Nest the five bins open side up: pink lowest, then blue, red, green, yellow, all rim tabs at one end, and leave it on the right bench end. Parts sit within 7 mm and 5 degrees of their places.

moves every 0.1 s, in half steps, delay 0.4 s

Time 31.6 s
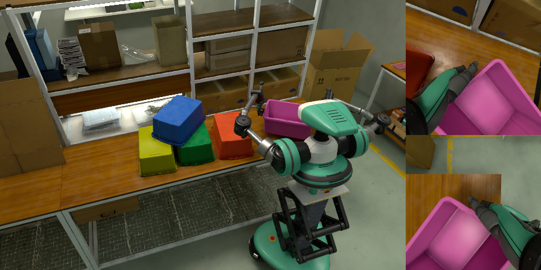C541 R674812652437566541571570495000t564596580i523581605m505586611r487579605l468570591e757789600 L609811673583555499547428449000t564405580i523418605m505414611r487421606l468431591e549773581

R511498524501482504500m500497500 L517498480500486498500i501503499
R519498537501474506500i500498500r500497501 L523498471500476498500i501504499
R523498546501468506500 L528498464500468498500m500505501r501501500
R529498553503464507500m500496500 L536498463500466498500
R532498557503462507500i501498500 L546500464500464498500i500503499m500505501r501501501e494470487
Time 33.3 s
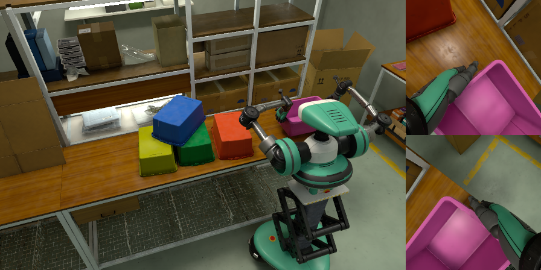C541 R702815683422563494557573538000t564596580i523580605m505585611r487578606l468568591e757789599 L637814662568556548569429486000t564405580i523420605m505416611r487422606l468431591e558759583

R492500497 L508498501
R510500501i499500501 L493498495
R529496508 L473498490i500500499r500501499
R547486513i500501500r499500500l499500500 L454488485i500499500m500502501r501500499
R551472514m500502500r500502500 L448474484m500497500
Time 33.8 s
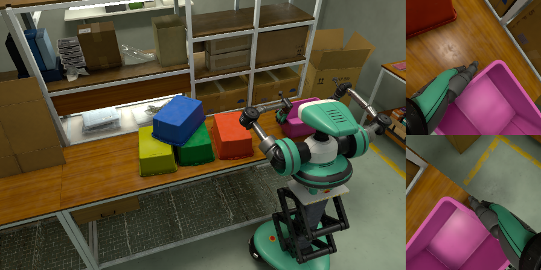C541 R703818683422563494556573538000t564596580i523580605m505584611r487578606l469569591e757789599 L638817662568556548569428487000t564405580i523421605m505416611r487422606l468431591e558761584

R535442509m501503500 L465442489m500496499
R514414502 L484412496
R495394495502502500500 L491394505502504500500e499462482
R480396487502506500500 L484396510504508501500e499464482
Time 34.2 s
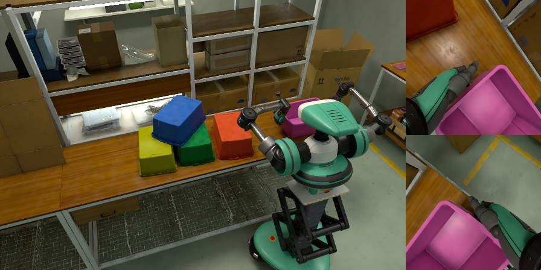C541 R708817684422562493555574538000t564596580i523580605m504581612r487576605l469568591e758789598 L633816660568555548568428486000t564405580i523421604m505420612r486422605l468431591e553761581

R454412471504514503500 L467414521512516504500
R430428457507522505500 L449430533518522505500
R413446449507526505500 L440450538520528503500
R406450450509526505500 L438454539522530501500
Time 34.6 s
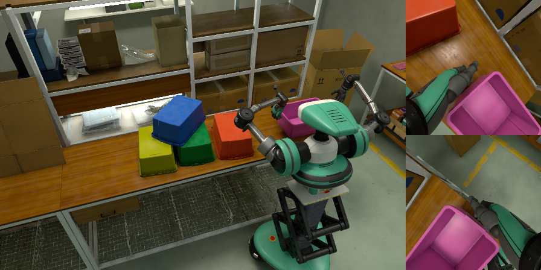C541 R712802685422562494556574538000t564596580i523580605m505583612r487578605l468569591e755786602 L628801659569555548568428485000t564405580i523420605m505416611r487422605l468431591e550756576

R404452453509526505500 L440456540522530501500
R404454455509526505500 L442458536522528499500
R403456457507526505500e468488536 L447458533522528499500
R401456459507526505500 L447460529523528497500
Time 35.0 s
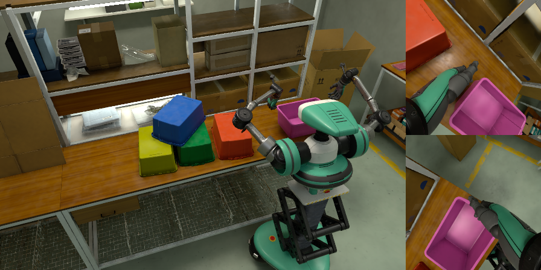C541 R699786678421560508559574533000t564596580i523580605m505583612r487578605l468569591e756784602 L619786665574552543566432468000t564405580i523420605m505416611r487422605l468431591e546754572

R400454463510526503500e448476549 L449458527523528497500
R398454467510526503500e443456546 L450458525523528495500
R398456469510524503500e440438540 L452460523521528493500
R398456469508524501500e432424534 L450460521521528493500
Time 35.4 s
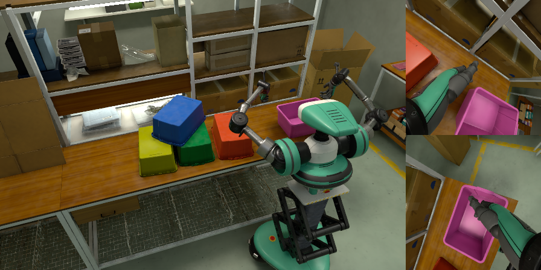C541 R680777670422557527563573526000t564596580i523580605m505583612r487578605l468569591e752782606 L608777672582546535558439445000t564405580i523420605m505416611r487422605l468431591e541759569

R397458471508524501500e425412525 L453460517521528493500e505514507
R399458475508524501500e421406515 L455462516519526493500e513516518
R410462481508522501500e427412503 L462466513517524492500
R429468485508518499500e436424495 L468472511513520492500
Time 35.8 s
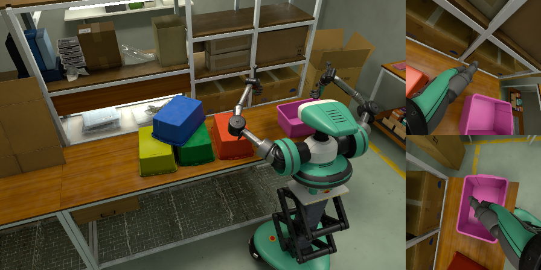C541 R659767664428553545566573519000t564596580i523580605m505583612r487578605l468569591e740774615 L597768677589539525543448426000t564405580i523420605m505416611r487422605l468431591e539764570

R461482492e460456494 L483484506509512495500
R486494496502504500500 L496494501
R502498500500500502500
hold
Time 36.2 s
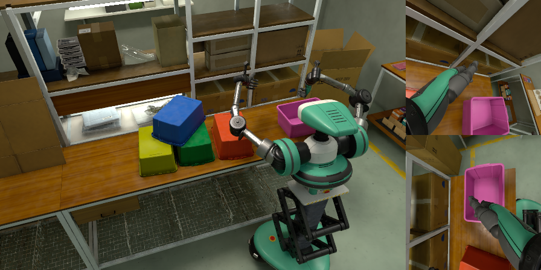C541 R639759659437550560568572512000t564596580i523580605m505583612r487578605l468569591e724756619 L588760680594532512526457414000t564405580i523420605m505416611r487422605l468431591e542767573

hold
B500503500
B500507500
B500513500
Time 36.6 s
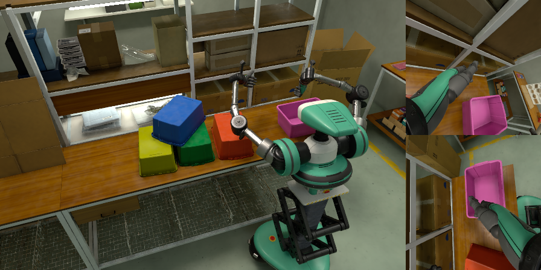C541 R634757658440548564569572510000t564596580i523580605m505583612r487578605l468569591e719750618 L586758681595530509521460411000t564405580i523420605m505416611r487422605l468431591e544768575

B500519500
B500526500
B500531500
B500536500
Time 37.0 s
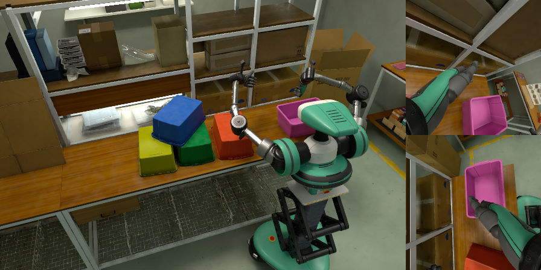C541 R634757658440548564569572511000t564596580i523581605m505583612r487578605l468569591e718750618 L585758680595530509521460411000t564405580i523420605m505416611r487422605l468431591e543768575

B500540500
B500545500
B500550500
B500554500
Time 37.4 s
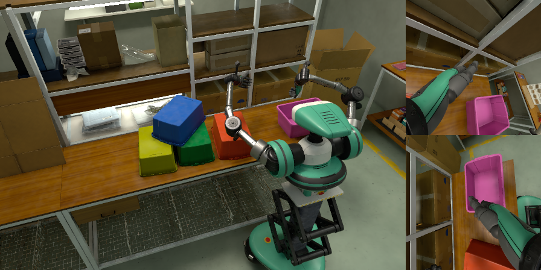C541 R624757655440548564569572511000t564596580i523581605m505583612r487578605l468569591e709750615 L576758677595530509521460411000t564405580i523420605m505416611r487422605l468431591e533768572

B500558500
B500561500
B500564500
B500566500
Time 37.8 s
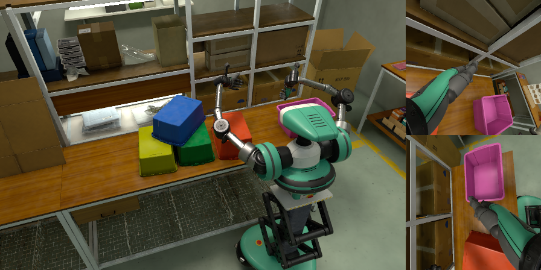C541 R608757650440548564569572511000t564596580i523581605m505583612r487578605l468569591e692750610 L559758672595530509521460411000t564405580i523420605m505416611r487422605l468431591e516768567

B500568500
B499569500
B499570500
B500571500
